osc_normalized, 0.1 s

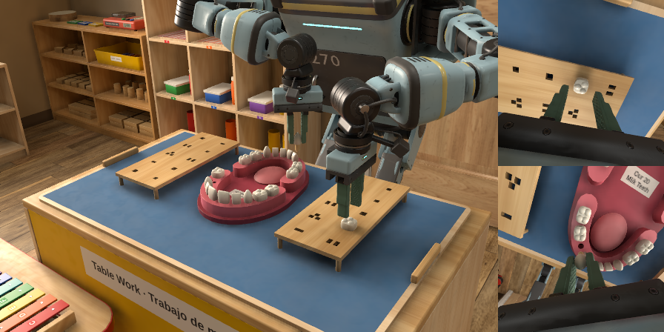R 402 44 121, 0 0 -100, 64 -77 0, 18. L 579 278 95, 0 0 -100, 100 1 0, 41. Base. Camera 1343 658 586, -70 -57 -43, -62 79 -5

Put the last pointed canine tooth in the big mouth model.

[-0.002, 0.003, -0.007, 0.000, 0.000, 0.000, 0.82, 0.000, 0.000, 0.000, 0.000, 0.000, 0.000, 0.26, 0.000, 0.000, 0.000]
